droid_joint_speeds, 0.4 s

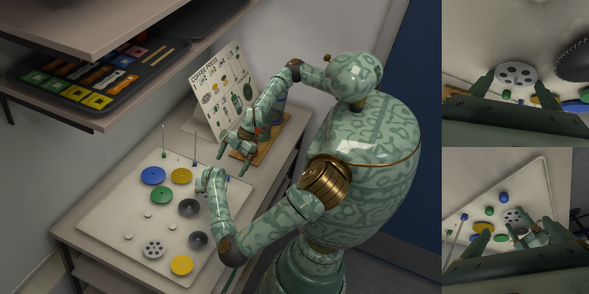R joints 84 30 -103 113 80 -57 34, 410 -1 113, 17 47 -87, -95 32 -1, 110. L joints 38 33 -57 103 68 -76 18, 452 77 21, 27 -43 -86, 85 53 0, 85. Torso joints 392. Base. Camera 5 1010 1165, 30 -68 -66, -89 -46 6

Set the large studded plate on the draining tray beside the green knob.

[0.00, 0.00, 0.00, 0.00, 0.00, 0.00, 0.00, 0.00, 0.00, 0.00, 0.00, 0.01, -0.01, -0.02, 0.02, 0.10, 0.000, 0.000, 0.000, 0.000]
